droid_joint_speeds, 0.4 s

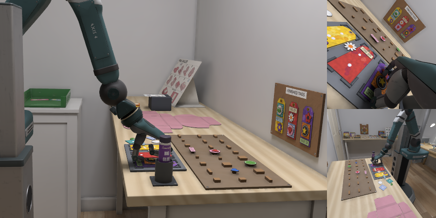R joints 92 27 135 -19 -3, 61 -444 4, -4 0 -100, 2 -100 0, 25, tips 16 19 106, 16 75 108, 6 44 67. Torso joints 595. Base. Camera -957 -301 343, 97 -16 -17, -16 -99 4

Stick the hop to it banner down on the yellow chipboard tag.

[0.00, 0.00, 0.00, 0.00, 0.00, 0.66, -0.002, -0.010, 0.008, -0.003, 0.010, 0.005, 0.000, 0.000, 0.013, 0.000, 0.000, 0.000, 0.000]
